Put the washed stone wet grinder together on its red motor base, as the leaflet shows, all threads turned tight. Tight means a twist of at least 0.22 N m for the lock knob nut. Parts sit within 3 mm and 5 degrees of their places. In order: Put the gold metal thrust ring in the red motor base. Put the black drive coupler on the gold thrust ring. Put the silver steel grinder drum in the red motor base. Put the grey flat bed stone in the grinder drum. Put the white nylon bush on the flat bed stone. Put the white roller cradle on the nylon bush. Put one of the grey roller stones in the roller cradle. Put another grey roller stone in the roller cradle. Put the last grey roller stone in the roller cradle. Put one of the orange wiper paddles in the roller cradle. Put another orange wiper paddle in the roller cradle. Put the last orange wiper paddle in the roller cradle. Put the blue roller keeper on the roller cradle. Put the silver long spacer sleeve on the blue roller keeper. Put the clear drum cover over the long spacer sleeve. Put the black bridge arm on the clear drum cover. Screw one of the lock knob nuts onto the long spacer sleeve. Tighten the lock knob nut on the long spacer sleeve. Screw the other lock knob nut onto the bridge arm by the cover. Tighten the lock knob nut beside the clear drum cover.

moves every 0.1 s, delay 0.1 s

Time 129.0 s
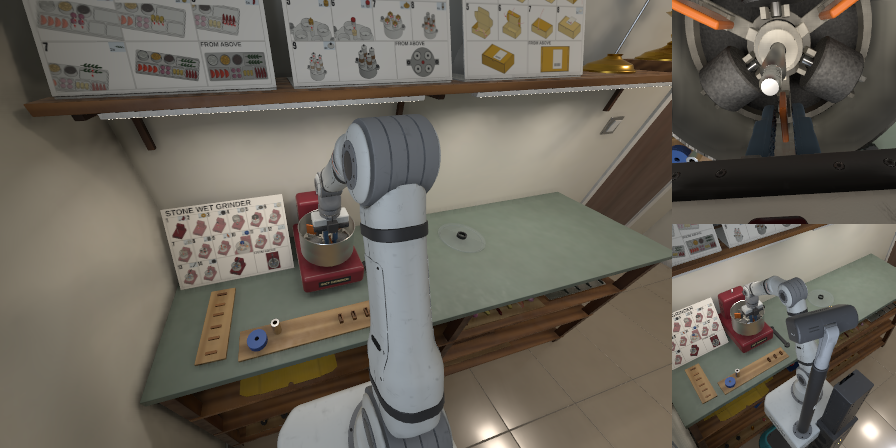C538 R494634391500600500597499525016e513526315

R500483500
R499473499
R495468495499501500540
R483469481497503499540
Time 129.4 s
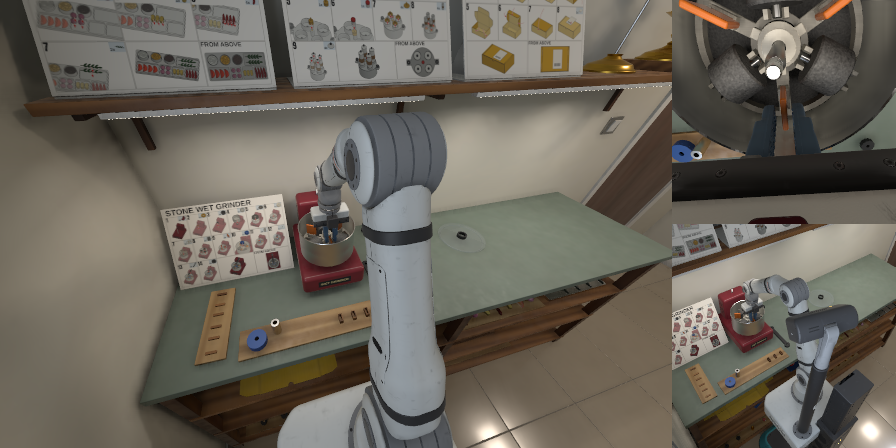C538 R493627391500600500597499525016e514524312

R471476467495504499540
R462489457494505499540
R459502453493506499540
R458512451492507499532
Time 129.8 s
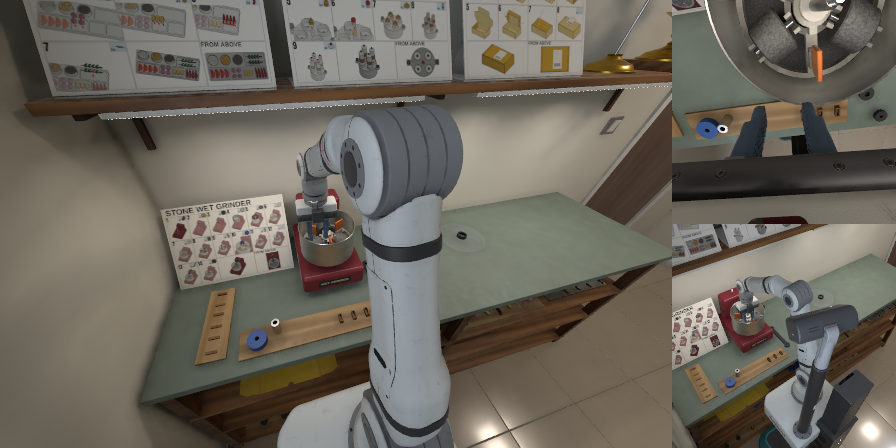C538 R482617379502600495598499520039e512521303

R458518452492508499500
R459524453491508500500
R460529455491507500500
R462534457491507500500
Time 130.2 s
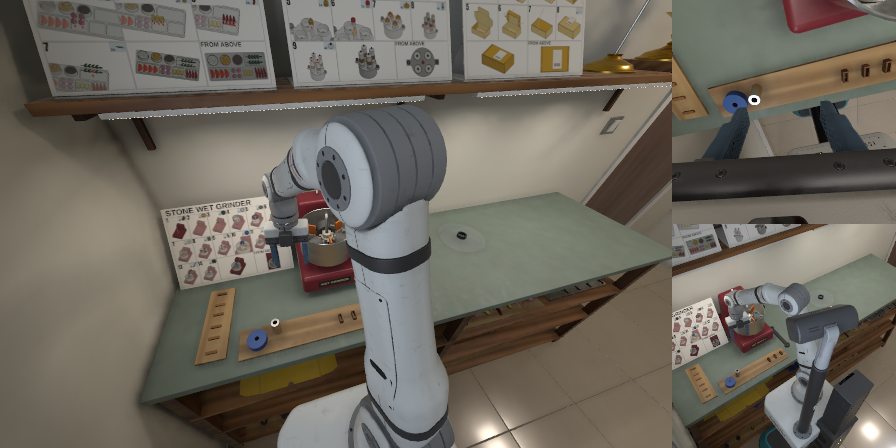C538 R464624358502598483600499509071e507521300

R464538458492507500500
R465541461492507501500
R467542463493507501500
R473543469494506501500
